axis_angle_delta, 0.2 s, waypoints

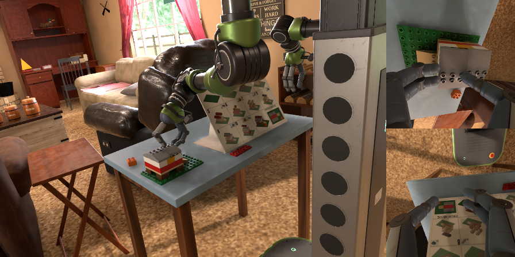R 222 -279 197, -1 0 -100, 0 100 0, 42, tips 0 -30 145, 12 30 146, -12 29 147. L 385 249 92, 9 23 -97, -7 97 22, 33, tips 0 25 129, 12 -24 130, -12 -25 131. Base. Camera -386 738 462, 74 -58 -33, -64 -75 -13

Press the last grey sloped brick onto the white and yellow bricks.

right position: 0.0 0.0 0.0; rotation: -0.98 0.20 -0.05 0.5; gripper: 4.2; thumb: 0.0 0.1 -0.1; index: 0.0 -0.1 0.1; middle: 0.0 0.0 0.0
left position: -0.1 -0.2 -0.2; rotation: -0.74 -0.63 -0.21 0.4; gripper: 1.8; thumb: 0.0 -0.9 -0.4; index: 0.0 0.6 -0.2; middle: 0.0 0.6 -0.2
base: 0.0 0.0 0.0
